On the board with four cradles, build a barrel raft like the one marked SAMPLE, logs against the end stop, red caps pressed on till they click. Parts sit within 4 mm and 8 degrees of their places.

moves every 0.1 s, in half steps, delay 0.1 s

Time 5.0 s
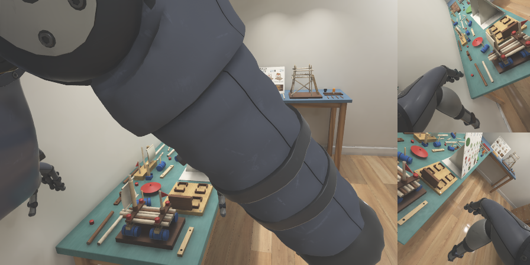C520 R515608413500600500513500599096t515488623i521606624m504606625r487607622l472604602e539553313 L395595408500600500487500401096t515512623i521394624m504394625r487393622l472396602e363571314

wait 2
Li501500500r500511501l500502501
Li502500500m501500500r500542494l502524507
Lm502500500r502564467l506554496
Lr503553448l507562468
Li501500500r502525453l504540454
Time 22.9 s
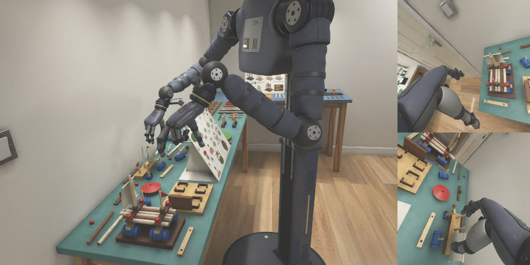C520 R447616556490599505456500410066t515507625i524587626m506589625r490540565l479539559e514535624 L488573429500600500594500533096t515512623i524395624m506394625r490460566l478461560e578569434

R502584526501464507500r500500501l500500501
R502564520501472504500
R502538511501482504500
R500514503500492503500
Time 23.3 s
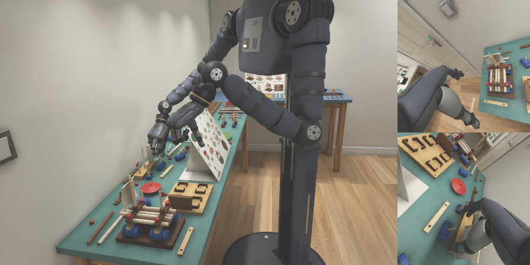C520 R447630560486599503476500403070t515504625i524590626m506589625r490540566l479539560e513540619 L488573429500600500594500533096t515512623i524395624m506394625r490460566l478461560e578569434

hold
hold
R500504500
R497534500
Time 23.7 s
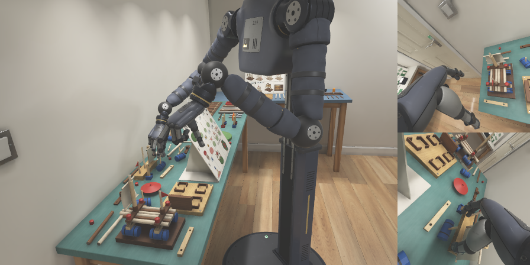C520 R447631560485599503477500403070t515504625i524590626m506589625r490540566l479539560e513541618 L488573429500600500594500533096t515512623i524395624m506394625r490460566l478461560e578569434

R494562497
R497570497
R499562499t500504500i500496500m500496500
R501542499m500495500
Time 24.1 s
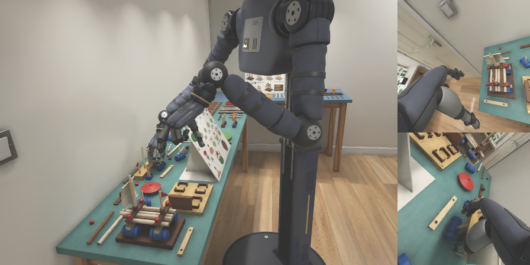C520 R446645560486599503477500403069t515505625i524589626m506589625r490540566l479539560e513550608 L488573428500600500594500533096t515512623i524395624m506394625r490460566l478461560e578569434

R500522500t500504500i500496500
R500508503t500504500i500496500m500495500
Rt500504500i500496500m500495500
Rt500504500i500495500m500495500
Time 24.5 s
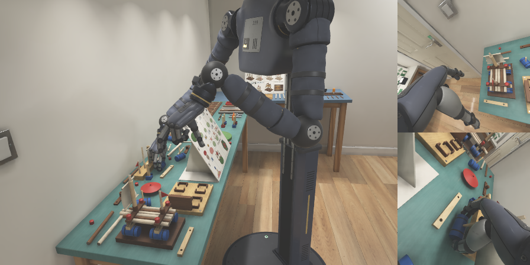C520 R446648560485599503477500403058t515510625i524583626m506582625r490540566l479539560e513552606 L488573429500600500594500533096t515512623i524395624m506394625r490460566l478461560e578569434

Rt500504500i500495500m500495500
Rt500504500i500495500m500495500
Rt500499500i500495500m501500500
Rt500506499i500498499m500498499r500500499l500500499
Rt500513499i500496500m500495499r500500497l501500498
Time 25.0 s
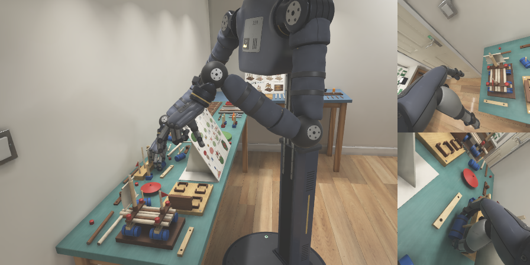C520 R446648560485599503477500403054t515510625i524579626m506579626r490540566l479539560e513552606 L488573429500600500594500533096t515512623i524395624m506394625r490460566l478461560e578569434

R500496500t501520498i499494499m500492498l501500497
R499478499t501518498i499493499r500500497e495482521
R500456497t501518498i499490499m500489498r500500497l501501497
R498434491r500500497
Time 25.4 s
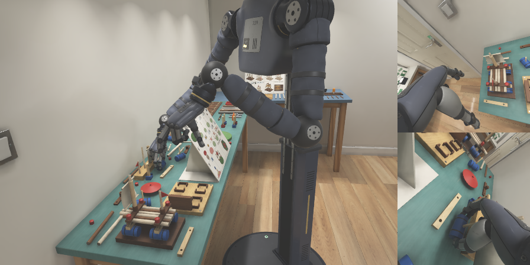C520 R446645560485599504477500403051t515513624i524579625m506579625r490540563l479539557e513548611 L488573428500600500594500533096t515512623i524395624m506394625r490460566l478461560e577569434

R498420477500502500500r500500497l500500498
R492414453r500500497l500500498
R491412430
R489412419t501519497r500501497l500501498
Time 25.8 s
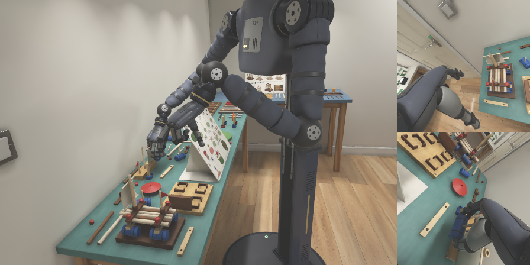C520 R446629554485599504476500403051t515513625i524579625m506578625r490540560l479539554e510541616 L488573429500600500594500533096t515512623i524395624m506394625r490460566l478461560e577569434

R489412419
R492414416
R493418412r500501498l500501499
R499426406500502500500
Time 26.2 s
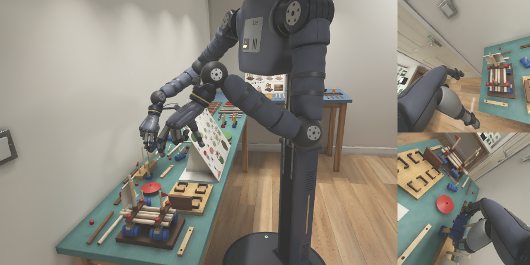C520 R443608534485599504476500403051t515513625i524579626m506578625r490541557l478540552e502539612 L488573429500600500594500533096t515512623i524395624m506394625r490460566l478461560e577569434

R507436400
R527462395r499502499l500501499
R549488399
R574506417499500501500
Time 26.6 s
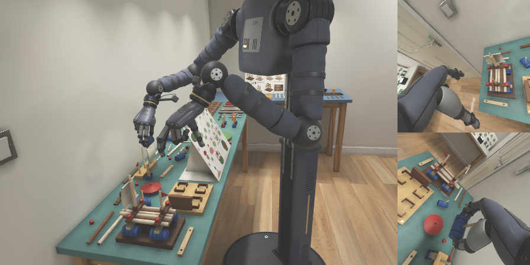C520 R447597511485599504476501403051t515513624i524579626m506578625r490543556l478542551e498545600 L488573428500600500594500533096t515512623i524395624m506394625r490460566l478461560e577569434

R594520440500502503500
R600542461
R596564475
R591578485
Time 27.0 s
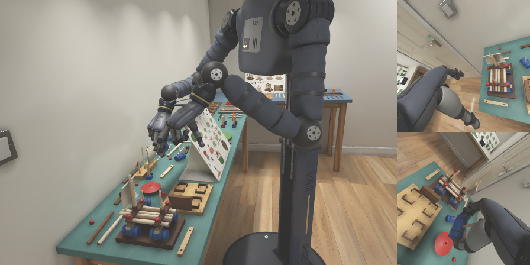C520 R467604499484599505475500403051t515513624i524579626m506578625r489543556l478542551e507555595 L488573429500600500594500533096t515512623i524395624m506394625r490460566l478461560e577569434

R587582489
R584584492
R582586493
R571578495499500501500
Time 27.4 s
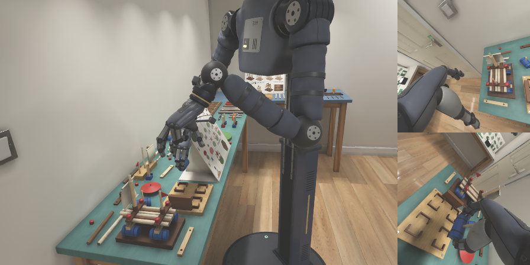C520 R486622497484599504475500403051t515513624i524579626m506578625r489543556l478542551e521562594 L488573428500600500594500533096t515512623i524395624m506394625r490460566l478461560e577569434

R558568496
R538558498
R520546498
R507524499
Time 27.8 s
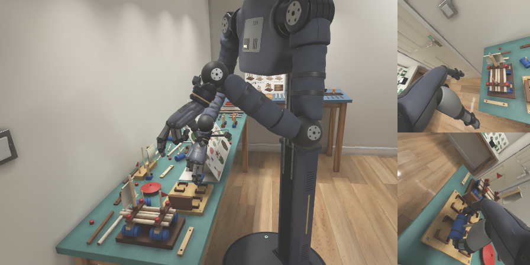C520 R497637496484599504474500403051t515513624i524579626m506578625r489543556l478542551e530566591 L489573429500600500594500533096t515512623i524395624m506394625r490460566l478461560e577569434

R503506500
hold
hold
R501500504490500504500
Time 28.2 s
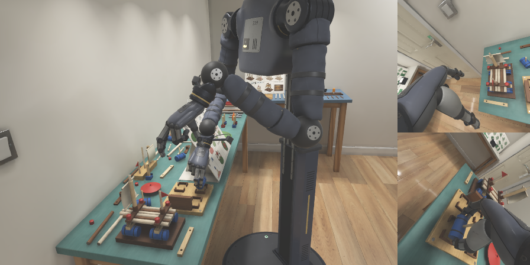C520 R498639496484599504475500403051t515513624i524579626m506578625r489543556l478542551e530566591 L488573429500600500594500533096t515512623i524395624m506394625r490460566l478461560e577569434

R501502507481500506500
R501508507487500504500
R500510503
R501508504
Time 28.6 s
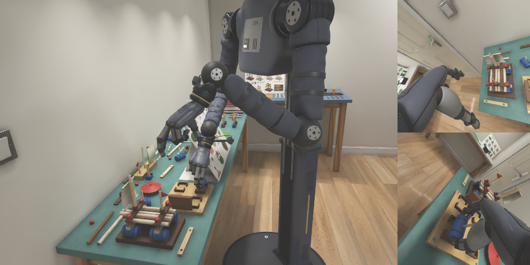C520 R498640497481598495475490404051t515513624i524579626m506578625r489543556l478542551e533565593 L488573429500600500594500533096t515512623i524395624m506394625r490460566l478461560e577569434

R501504507
R500502503509500498500
R500506500517500495500
R500512497514500495500
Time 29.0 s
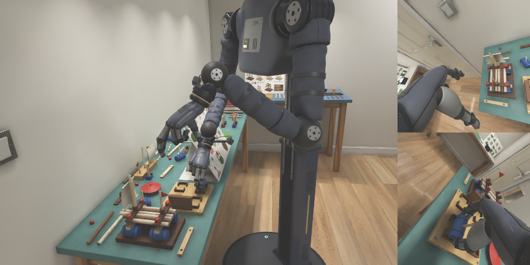C520 R498641497483599501475496403051t515514624i524579626m507579626r489543556l478542551e531566592 L488573428500600500594500533096t515512623i524395624m506394625r490460566l478461560e577569434

R499518496509500498500t501513498i499492499m500492498
Rt501505500i500498500m500497500
Rt500499500i500501500m500501500
Rt500498500i500503500m500503500
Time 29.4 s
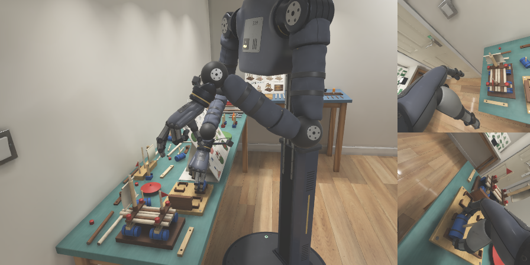C520 R498643496484599504475500403053t515512624i524580626m507580626r489543556l478542551e531567589 L488573429500600500594500533096t515512623i524395624m506394625r490460566l478461560e577569434

Rt500497500i500504500m500504500
Rt500496500i500504500m500504500
Rt500497500r500498504l501498503
Rt500499500l500499504
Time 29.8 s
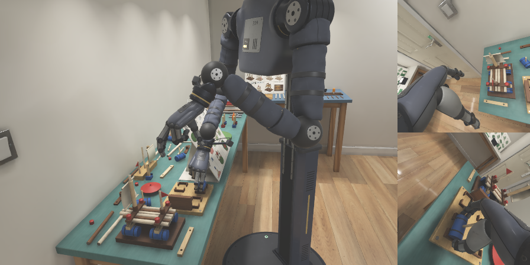C520 R498643497484599504474500403061t515508624i524584626m507584626r490543556l478542551e531567590 L488573429500600500594500533096t515512623i524395624m506394625r490460566l478461560e577569434

Rr500498507l500499504
Rr500499504l500499502
Rl501498504
Rr500500502
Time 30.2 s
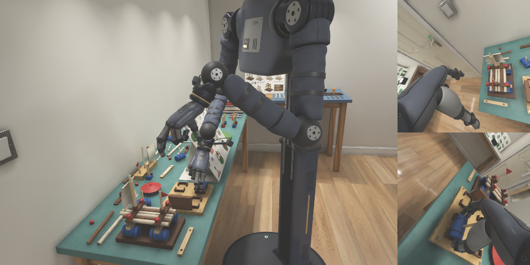C520 R498643497484599504474500403061t515508624i524585626m507585626r490541562l478540556e531567590 L488573429500600500594500533096t515512623i524395624m506394625r490460566l478461560e577569434

Rl501499503
R500496500r500500502
R504476499r500500502l500500502
R504452499t500504500i500497500m500495500
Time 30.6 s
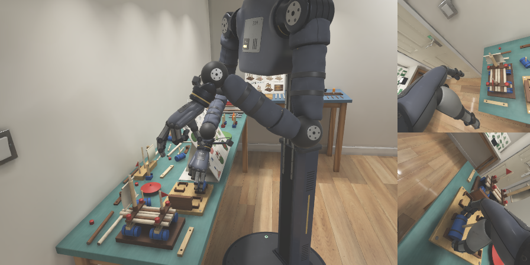C520 R498641496484599504475500403061t515508624i524585626m507585626r490541565l479539559e531566590 L488573428500600500594500533096t515512623i524395624m506394625r490460566l478461560e577569434

R490428507504494499500t500505500i500496500
R471412518507488496500t500505500i500496500m500494500
R451406526512484495500t500504500i500495500
R439404531516482494500t500501500i500499500
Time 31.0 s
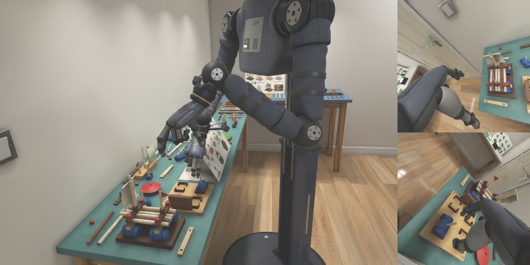C520 R492623500485599508482505402051t515513624i524580626m507579626r490541566l478539560e520561596 L489573429500600500594500533096t515512623i524395624m506394625r490460566l478461560e577569434

R435402532516480494500t500506500i500497500m500496499l501500499
R435402532516480494500t500502500m500499500l501500500
R436402534516480494500t500504499i500497499m500498499l501500499
R433402536516478497500t500499500i500499500m500501500l500501500
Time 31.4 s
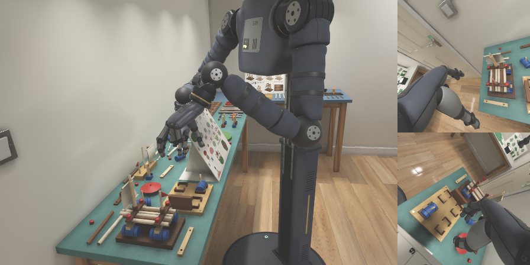C520 R478601507487598517497517402045t515517624i524577625m507576625r490541566l479539559e502549600 L488573428500600500594500533096t515512623i524395624m506394625r490460566l478461560e577569434

R430408542516478497500
R427418550517476495500
R424438566516474497500
R428460581513470496500l500499500
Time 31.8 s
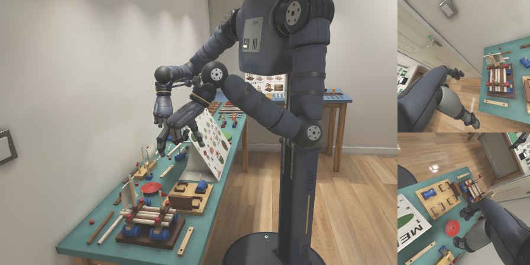C520 R463584519484595526516529406046t515516624i524577626m507577625r490541566l478540559e491536602 L488573428500600500594500533096t515512623i524395624m506394625r490460566l478461560e577569434

R444480599509468495500
R465496610503468494500
R490520614496470493500
R509542611491472490500
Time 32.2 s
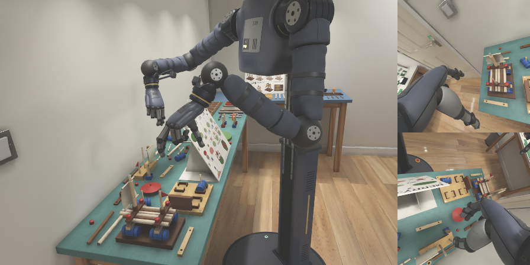C520 R454583542482595524539529413046t515516624i524577626m507577625r490541566l478539559e494526615 L488573429500600500594500533096t515512623i524395624m506394625r490460566l478461560e577569434

R519564599489474488500
R524580586489476488500
R527590578489476488500
R527592572489478488500
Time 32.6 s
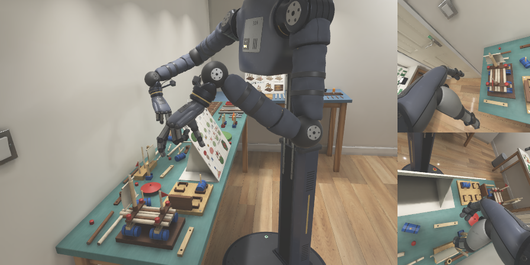C520 R460600562488598513557518420046t515516624i524577626m507577625r490541566l478539559e503524624 L488573429500600500594500533096t515512623i524395624m506394625r490460566l478461560e577569434

R529594571489480488500
R529596568489480488500
R529592565491480490500
R527582559493482490500
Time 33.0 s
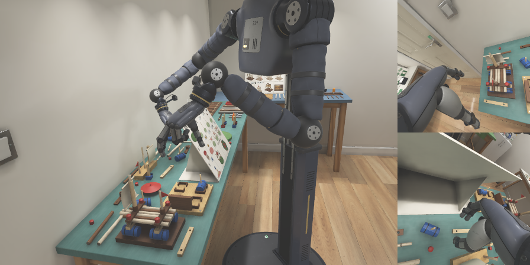C520 R465619575495600504568507427046t515516624i524577626m507577625r490541566l478539559e506529623 L488573429500600500594500533096t515512623i524395624m506394625r490460566l478461560e577569434

R519564545495486491500
R513544529497490494500
R508520515
R503504503500498500500
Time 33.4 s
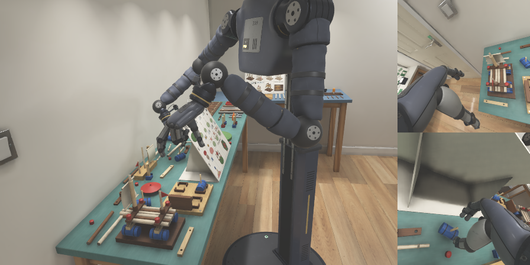C520 R470631584500600500575500434046t515516624i524577626m507577625r490541566l478539559e506536618 L488573429500600500594500533096t515512623i524395624m506394625r490460566l478461560e577569434

R500500500
hold
R499506499
R499534496
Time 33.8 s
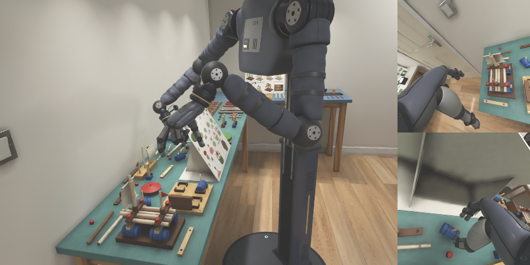C520 R470632584500600500575500434046t515516624i524577626m507577625r490541566l478539559e506537618 L488573429500600500594500533096t515512623i524395624m506394625r490460566l478461560e577569434

R497564494
R497572494
R499562499t500504500i500495500m500496500
R500540500t500505500i500494500m500495500
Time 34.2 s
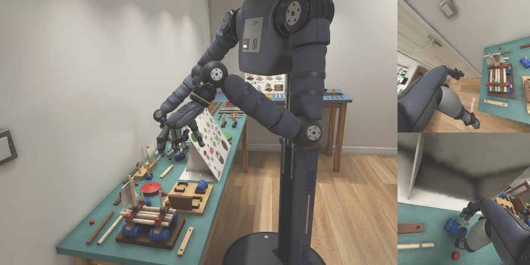C520 R469646583500600500575499434045t515516624i524576626m507576625r490541566l478539559e504546607 L488573429500600500594500533096t515512623i524395624m506394625r490460566l478461560e577569434

R501522501t500505500i500494500m500495500
R501510501t500505500i500494500m500495500
Rt500504500i500494500m500495500
Rt500504500i500494500m500495500
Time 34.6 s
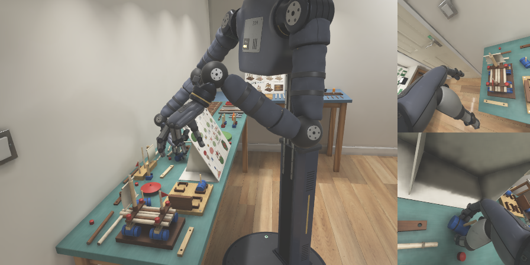C520 R469649583500600500575500434033t515522624i524569626m507570625r490541566l478539559e503547604 L488573429500600500594500533096t515512623i524395624m506394625r490460566l478461560e577569434

Rt499500500i500498500m500495500
Rt500501500i500498500m500499500
Rt500508499i499495499m500498499
Rt501516497i499492498m499495498r500500497l501501498
Rt502520495i499490497m499493497l501501497
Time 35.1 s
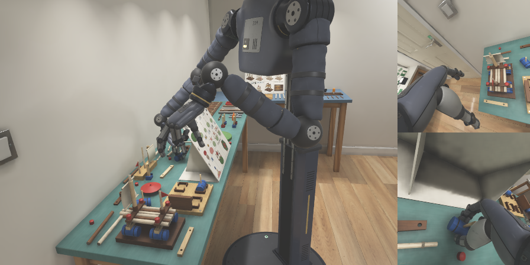C520 R469649583500600500575500434030t515522625i524566626m507567625r490541566l478539559e503547604 L488573429500600500594500533096t515512623i524395624m506394625r490460566l478461560e577569434

Rm499492497e494494500
Rt502519495i498489497m500491497r500500497l501501498e489488502
Rl501501498e484484503
Rr500500497l500500498e484484503
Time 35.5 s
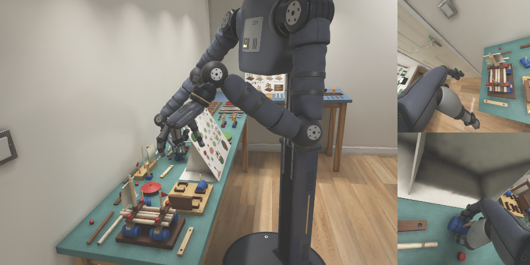C520 R469649583500600500575500434028t515524624i524566626m506567625r490541562l479540556e501545604 L488573429500600500594500533096t515512623i524395624m506394625r490460566l478461560e578569434

Rr500501497l500500498e483484502
Re482484500
Rr500501497l500501498e483484499
Re483484499
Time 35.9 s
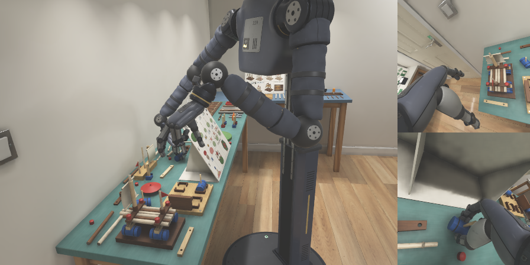C520 R469649583500600500575500434028t515524624i523566626m506567625r490542559l479540554e497542604 L488573429500600500594500533096t515512623i524395624m506394625r490460566l478461560e578569434

R499496501
R497476500r500501498l500501498e491472519
R500454497500502500500e492456539
R494438487500510500500
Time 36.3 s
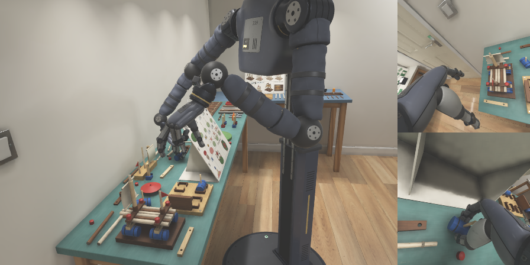C520 R469646583500600500575500434028t515524624i523566626m506567625r490542556l478541552e495535609 L488573428500600500594500533096t515512623i524395624m506394625r490460566l478461560e578569434

R486430470500518500500
R470432440500534500500
R458442414500548500500
R453448403499554499500
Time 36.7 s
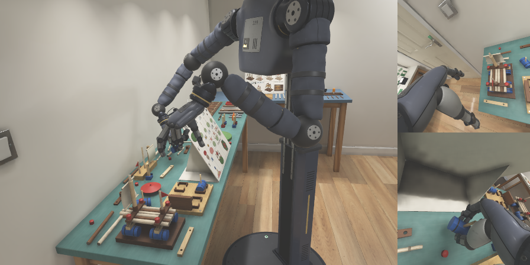C520 R464631574500600501560501420028t515524624i523566626m506567625r490543556l478542551e495527615 L489573429500600500594500533096t515512623i524395624m506394625r490460566l478461560e578569434

R451450401500558500500
R457452402500560500500e485480498
R461456403499560501500e481480493
R467466406499560501500e479484489
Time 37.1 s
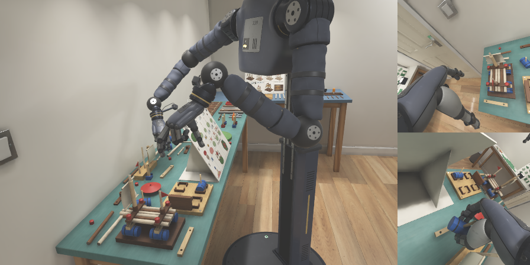C520 R455622555501600501526501403028t515524624i523566626m506567625r490543556l478542551e493524615 L488573429500600500594500533096t515512623i524395624m506394625r490460566l478461560e578569434

R475476412500560500500e475484482
R485486430500550500500e473484479
R491494449499538501500
R498500459499532501500e481492482
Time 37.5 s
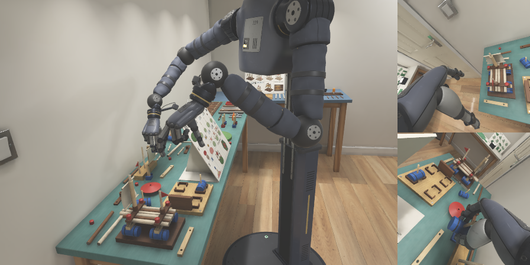C520 R449616535501600501480501402028t515524624i523566626m506567625r490543556l478542551e486520610 L488573428500600500594500533096t515512623i524395624m506394625r490460566l478461560e578569434

R501498459500532500500e492506485
R505498458500532500500e512534492
R506500456500534500500e527556494
R505500458500536500500e533562492
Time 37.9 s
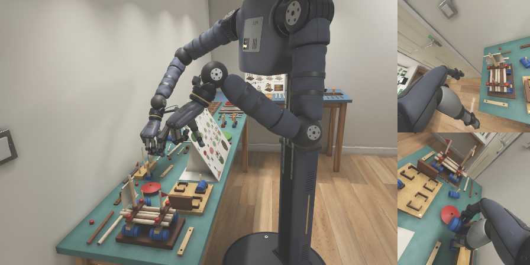C520 R450616525501600500458501409028t515524624i523566626m506567625r490543556l478542551e487526608 L488573429500600500594500533096t515512623i524395624m506394625r490460566l478461560e578569434

R508500452500542503500
R519502440501552501500
R530502429501560501500
R542506424500562503500
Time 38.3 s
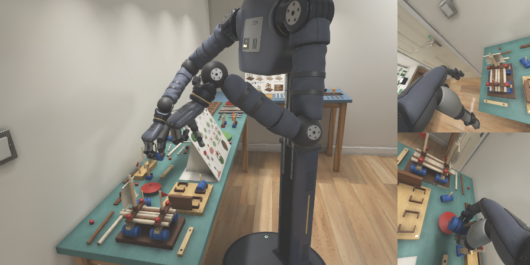C520 R453616513501600500429501429028t515524624i523566626m506567625r490543556l478542551e495543600 L488573429500600500594500533096t515512623i524395624m506394625r490460566l478461560e578569434

R555514423500562503500
R565522423501562501500e552580399
R573526420501562501500e557572387
R582532418501562501500e566564379
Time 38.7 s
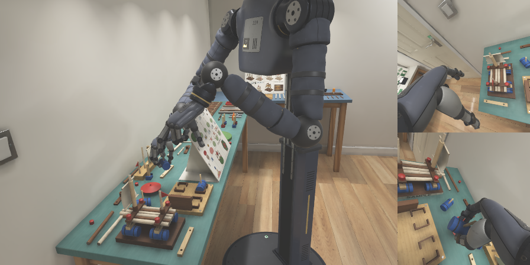C520 R465619497501600499405500470028t515524624i523566626m506567625r490543556l478542551e507561580 L488573429500600500594500533096t515512623i524395624m506394625r490460566l478461560e578569434

R586538419501558501500e572550373
R585542424503554500500e573532375
R576546434501546499500e565518387
R559548452500536500500e547504412
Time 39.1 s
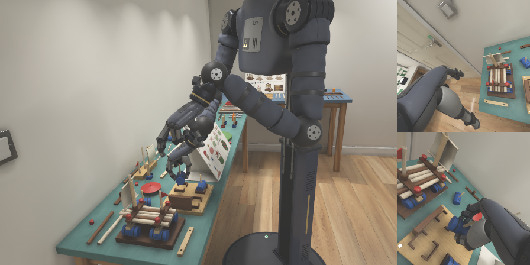C520 R483628480501600500401501513028t515524624i523566626m506567625r490543556l478542551e523568553 L488573428500600500594500533096t515512623i524395624m506394625r490460566l478461560e578569434

R538548468501524501500e519494437
R521546484500512500500e497490457
R507536493500504500500e491492478
Re493496490
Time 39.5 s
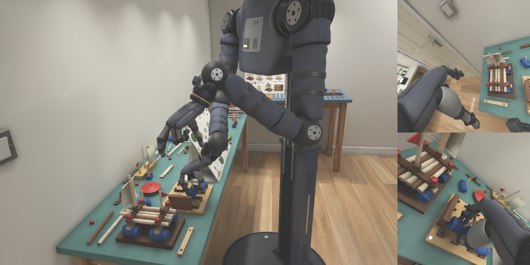C520 R490639474500600500404500529028t515524624i523566626m506567625r490543556l478542551e524567543 L488573428500600500594500533096t515512623i524395624m506394625r490460566l478461560e578569434

hold
R501500501
hold
Re492498500
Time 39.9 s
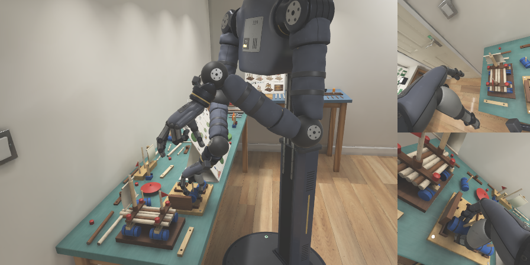C520 R490640473500600500404500529028t515524624i523566626m506567625r490543556l478542551e524567543 L488573428500600500594500533096t515512623i524395624m506394625r490460566l478461560e578569434

Re477494499
Re465490497
Re462486497
Re465484491
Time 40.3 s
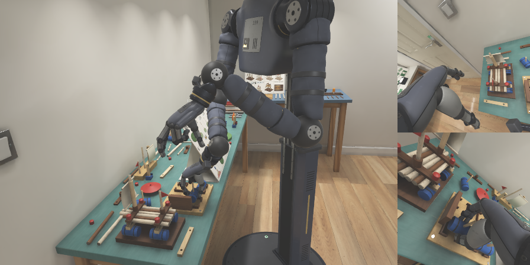C520 R490640474500600500404500529028t515524624i523566626m506567625r490543556l478542551e518565543 L488573428500600500594500533096t515512623i524395624m506394625r490460566l478461560e578569434

R503502497509500498500e474482475
R506506495519500494500
R505508493514500495500
R504512496
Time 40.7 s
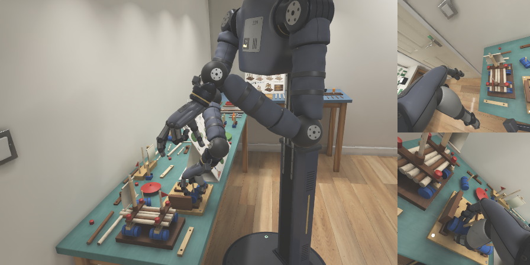C520 R491641473502600508404500529028t515524624i523566626m506567625r490543556l478542551e515562536 L488573429500600500594500533096t515512623i524395624m506394625r490460566l478461560e578569434

R500508497
R499502493e492492488
R499502496491500502500e481494503
R499506501483500505500
